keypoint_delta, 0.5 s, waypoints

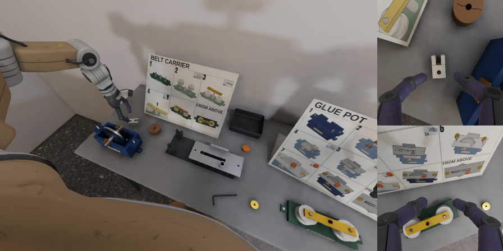R 525 425 65, 25 94 24, 68 0 -73, 39, tips 0 -28 146, 0 28 146. L -292 530 465, 16 99 2, 10 0 -100, 42, tips 0 30 146, 0 -29 147. Base. Head 23 53. Camera 1442, 0 80 60, 100 0 0

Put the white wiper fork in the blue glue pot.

R500500500497500504503500497t500500499i500500500 L500543502501500499500500499t500500500i500500500
